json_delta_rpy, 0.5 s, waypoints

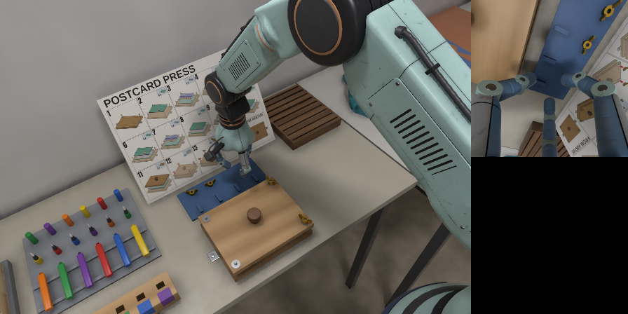R 551 133 873, 0 0 -100, 100 -2 0, 39, tips 0 -29 147, 23 13 147, -23 14 147. Base. Camera 0 334 1559, 63 -22 -75, -42 -90 -8

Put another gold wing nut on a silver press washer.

{"arm": {"position": {"x": 31.3, "y": 106.7, "z": -1.3}, "rotation": {"roll": 0.2, "pitch": 0.0, "yaw": -4.1}, "grip": 0.14, "thumb": {"thumb_x": 0.0, "thumb_y": 10.3, "thumb_z": -2.3}, "index": {"index_x": -9.4, "index_y": -5.3, "index_z": -3.1}, "middle": {"middle_x": 10.8, "middle_y": -6.0, "middle_z": -3.3}}}
